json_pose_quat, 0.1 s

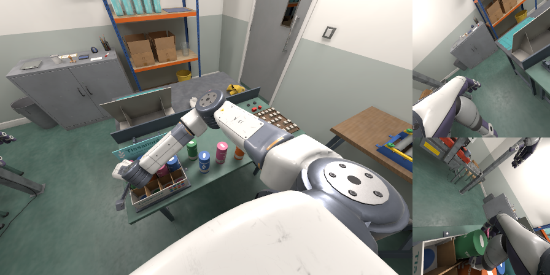R 523 104 150, 29 -8 -95, 72 68 16, 43, tips 15 7 124, 15 86 125, 7 44 67, -10 42 59, -22 41 53. L 713 396 350, 0 0 -100, -100 0 0, 96, tips 15 12 123, 21 -106 124, 4 -106 125, -13 -107 122, -28 -104 102. Base. Camera 116 -41 736, 55 -35 -76, -53 -85 0
{"right": {"position": [0.523, 0.104, 0.150], "rotation": [0.152, 0.400, 0.904, 0.021], "gripper": 0.043, "thumb": [0.015, 0.007, 0.124], "index": [0.015, 0.086, 0.125], "middle": [0.007, 0.044, 0.067], "ring": [-0.010, 0.042, 0.059], "little": [-0.022, 0.041, 0.053]}, "left": {"position": [0.713, 0.396, 0.350], "rotation": [0.000, 0.707, -0.707, 0.000], "gripper": 0.096, "thumb": [0.015, 0.012, 0.123], "index": [0.021, -0.106, 0.124], "middle": [0.004, -0.106, 0.125], "ring": [-0.013, -0.107, 0.122], "little": [-0.028, -0.104, 0.102]}, "base": [0.000, 0.000, 0.000]}

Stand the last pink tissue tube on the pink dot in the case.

{"right": {"position": [0.517, 0.081, 0.178], "rotation": [0.145, 0.401, 0.904, 0.022], "gripper": 0.050, "thumb": [0.015, 0.002, 0.124], "index": [0.015, 0.091, 0.125], "middle": [0.007, 0.044, 0.073], "ring": [-0.010, 0.041, 0.064], "little": [-0.021, 0.040, 0.056]}}
